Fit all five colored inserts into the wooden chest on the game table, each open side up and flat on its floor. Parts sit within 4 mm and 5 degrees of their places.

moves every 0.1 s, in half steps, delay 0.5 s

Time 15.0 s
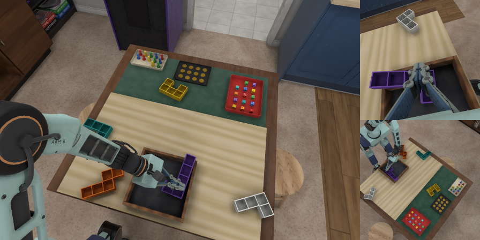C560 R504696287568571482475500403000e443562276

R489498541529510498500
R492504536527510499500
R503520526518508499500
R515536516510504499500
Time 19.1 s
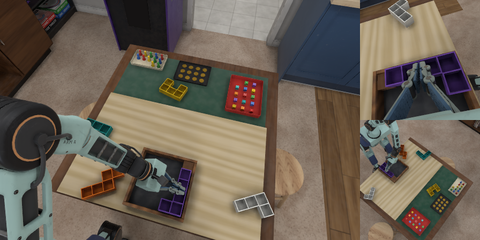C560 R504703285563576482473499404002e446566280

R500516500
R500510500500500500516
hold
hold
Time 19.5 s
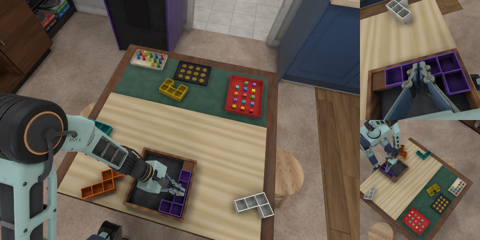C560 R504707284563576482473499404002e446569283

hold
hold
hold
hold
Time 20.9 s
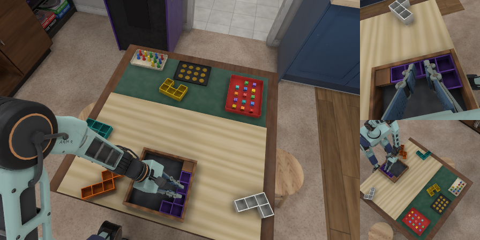C560 R498700285563576486478499402022e442561276

R389502513500478500500
R391502513498478501500
R390500515498478501500
R390502515500480500500
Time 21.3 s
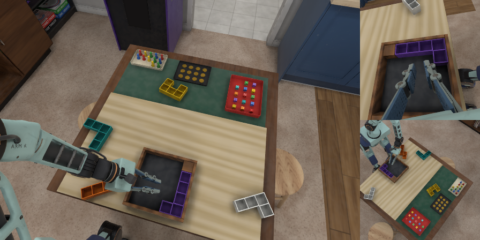C560 R478696288565576495493500400022e433558272

R392502515501480502500
R396506513501478502500
R406512513500480500500
R426520511500486500500
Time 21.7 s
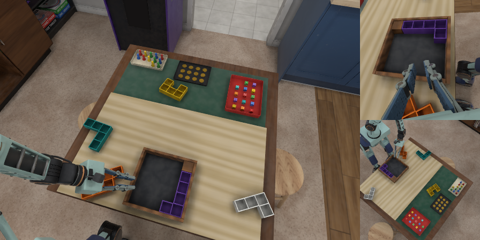C560 R454697291566575506510500400022e421558270

R452524508500490500500
R478516502
hold
hold
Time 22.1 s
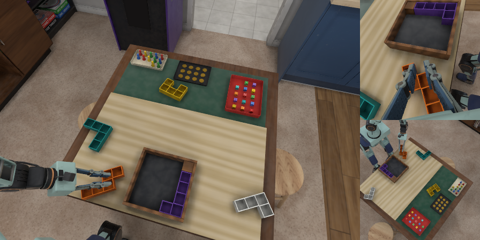C560 R428698294564575518527500404022e408561270

hold
hold
R512518505499500502500
R522536510
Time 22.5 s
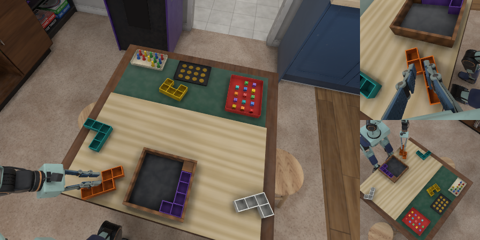C560 R422701295563575521531500405022e403565271

R526546511
R523546508
R518540505
R512528505
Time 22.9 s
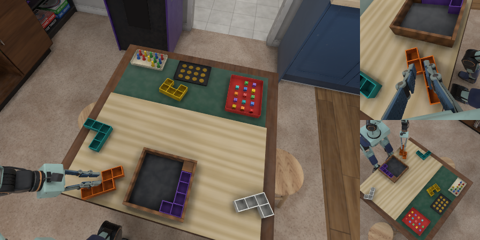C560 R422701295562575521532500405022e404565271

R505514503
hold
R500500500
hold
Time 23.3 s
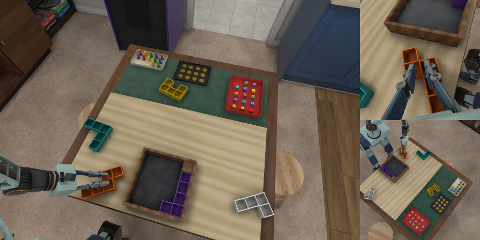C560 R428711297562576520531500405022e402571277

R500500500500500500478
hold
hold
hold
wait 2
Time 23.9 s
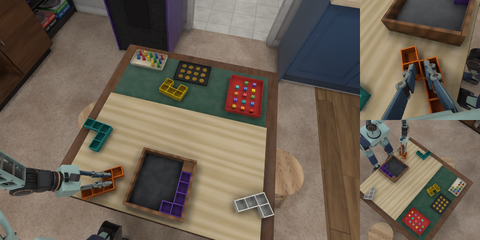C560 R429714298562576520531500405022e401574279

R500496500
R502480499
R508460498500502500500
R523438491500508500500
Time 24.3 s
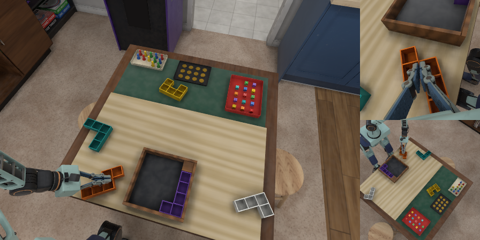C560 R429714298562576520531500405003e401574279

R544428485500514500500
R567438479500522500500
R584458474499528498500
R596476470499530498500
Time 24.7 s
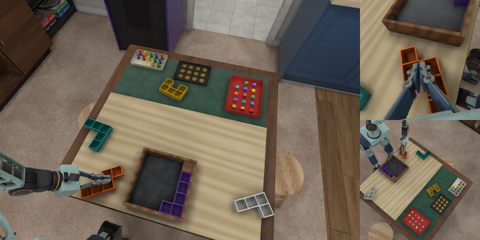C560 R429712298562576521532500405002e402573278

R599486467499532498500
R598494465499532498500
R598500465499532498500
R599504467499532498500
